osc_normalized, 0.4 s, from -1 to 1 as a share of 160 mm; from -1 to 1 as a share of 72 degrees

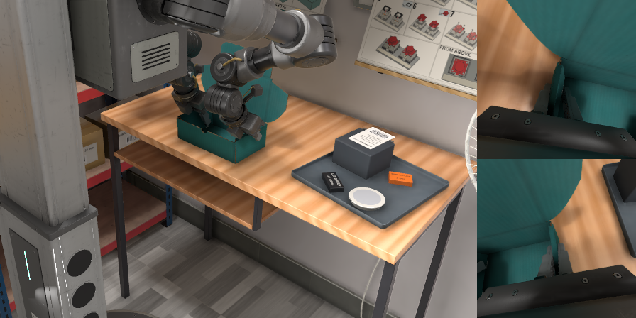R 494 -89 856, 69 0 -73, 0 -100 0, 8. L 500 114 832, 50 0 -87, 1 -100 0, 24. Base. Camera -614 -887 1584, 68 52 -51, 63 -77 5

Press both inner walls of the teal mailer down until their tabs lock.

[0.000, 0.000, 0.000, 0.000, 0.000, 0.000, 1.00, 0.000, 0.041, 0.018, 0.002, -0.004, -0.001, 0.79, 0.000, 0.000, 0.000]
